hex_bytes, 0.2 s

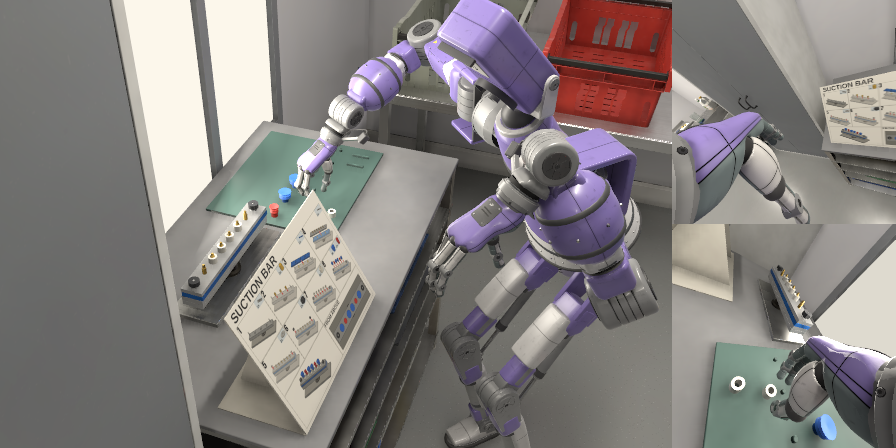R -56 1194 1661, 0 100 0, -84 0 -55, 31, tips 15 24 124, 24 70 125, 6 70 126, -10 40 66. L 200 812 913, 0 100 0, 93 0 36, 96, tips 15 12 123, 21 -106 124, 4 -106 125, -13 -107 122. Base. Camera 2033, 0 62 79, 100 0 0

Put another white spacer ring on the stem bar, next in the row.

80D813821800800800AB7800800800800800800800800800800800800800800800800800800000800800800800800800800800800800800800800800800
